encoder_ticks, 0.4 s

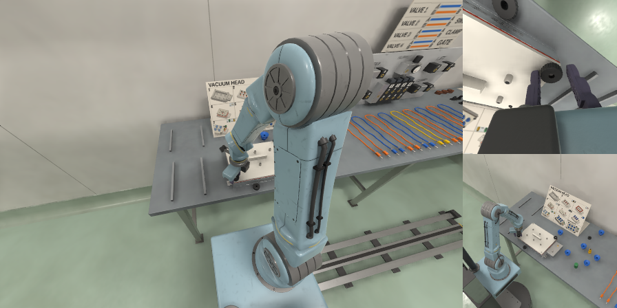R joints -12 14 -1 138 -8 33 140, 374 64 77, 0 0 -100, -68 73 0, 39. Torso joints 500. Base. Camera 16 168 625, 65 -14 -75, -21 -98 0
1911,2205,2041,3618,1954,2420,3642,39,500,0,0,2048

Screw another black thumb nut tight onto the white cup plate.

1993,2216,2165,3603,1887,2428,3172,39,500,0,0,2048
